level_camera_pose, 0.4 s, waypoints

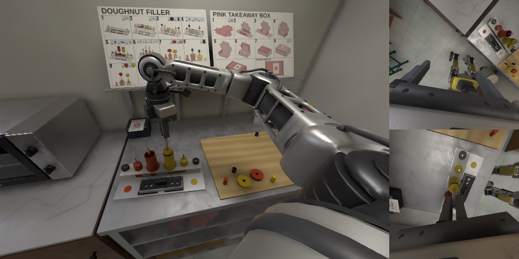R -102 273 353, 0 100 0, 60 0 -80, 9. L -335 21 21, 0 100 0, 79 0 61, 110. Base. Head -38 36. Camera 489, 0 59 81, 100 0 0
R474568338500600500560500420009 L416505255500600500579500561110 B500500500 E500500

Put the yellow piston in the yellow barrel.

R475576338500600500560500420000
